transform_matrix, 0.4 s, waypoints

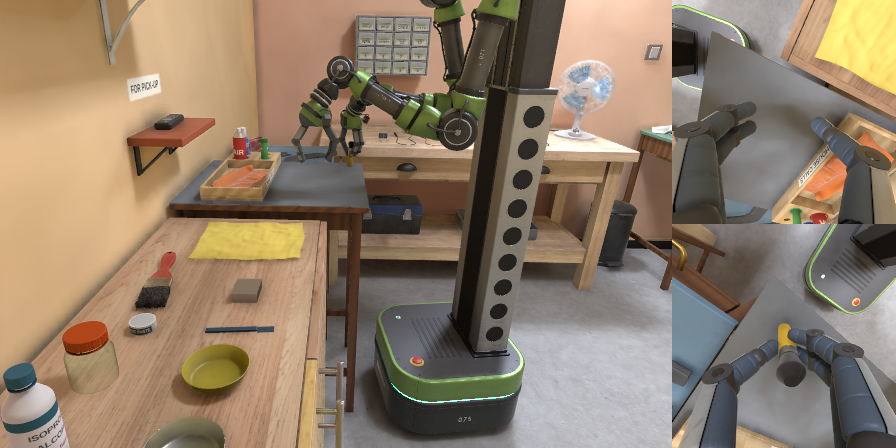R 343 -277 895, 0 0 -100, -61 80 0, 9, tips 0 -13 144, 12 13 146, -12 14 146. L 500 101 973, 0 0 -100, 98 22 0, 59, tips 0 39 145, 12 -38 146, -12 -38 146. Base. Camera 596 1343 1280, -12 -92 -38, -99 12 2
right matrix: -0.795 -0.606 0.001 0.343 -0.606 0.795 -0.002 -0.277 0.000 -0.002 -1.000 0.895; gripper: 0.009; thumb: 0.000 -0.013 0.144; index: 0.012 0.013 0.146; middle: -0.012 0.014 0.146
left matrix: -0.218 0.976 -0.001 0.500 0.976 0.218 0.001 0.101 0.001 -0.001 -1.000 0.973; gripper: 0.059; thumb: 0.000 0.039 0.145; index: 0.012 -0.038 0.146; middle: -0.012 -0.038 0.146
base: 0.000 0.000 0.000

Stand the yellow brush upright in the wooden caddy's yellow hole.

right matrix: -0.790 -0.613 0.000 0.372 -0.613 0.790 -0.001 -0.281 0.001 -0.001 -1.000 0.918; gripper: 0.000; thumb: 0.000 -0.002 0.140; index: 0.012 0.003 0.142; middle: -0.012 0.004 0.142
left matrix: -0.218 0.976 -0.001 0.499 0.976 0.218 0.001 0.101 0.001 -0.001 -1.000 0.973; gripper: 0.060; index: 0.012 -0.038 0.147; middle: -0.012 -0.038 0.147
